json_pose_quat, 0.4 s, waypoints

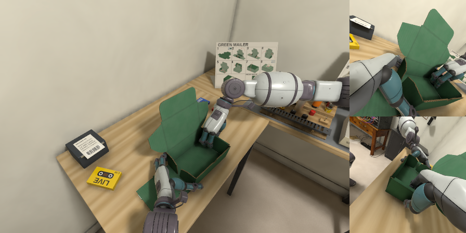R 622 -208 31, 0 0 -100, 8 100 0, 7, tips 22 48 151, 30 75 153, 6 75 153. L 627 -13 28, -5 -89 -46, -100 7 -4, 119, tips 21 30 142, 30 -149 141, 5 -147 144. Base. Camera 398 292 615, 51 -57 -64, -74 -67 0
{"right": {"position": [0.622, -0.208, 0.031], "rotation": [0.002, 0.038, 0.999, 0.002], "gripper": 0.007, "thumb": [0.022, 0.048, 0.151], "index": [0.030, 0.075, 0.153], "middle": [0.006, 0.075, 0.153]}, "left": {"position": [0.627, -0.013, 0.028], "rotation": [0.370, 0.574, -0.632, 0.365], "gripper": 0.119, "thumb": [0.021, 0.030, 0.142], "index": [0.030, -0.149, 0.141], "middle": [0.005, -0.147, 0.144]}, "base": [0.000, 0.000, 0.000]}

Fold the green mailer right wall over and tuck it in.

{"right": {"position": [0.622, -0.207, 0.015], "rotation": [0.002, 0.033, 0.999, 0.002], "gripper": 0.000, "thumb": [0.024, 0.064, 0.145], "index": [0.029, 0.063, 0.149], "middle": [0.006, 0.071, 0.151]}, "left": {"position": [0.628, -0.014, 0.028], "rotation": [0.369, 0.576, -0.631, 0.365], "thumb": [0.022, 0.026, 0.144], "index": [0.030, -0.146, 0.142], "middle": [0.005, -0.145, 0.144]}}
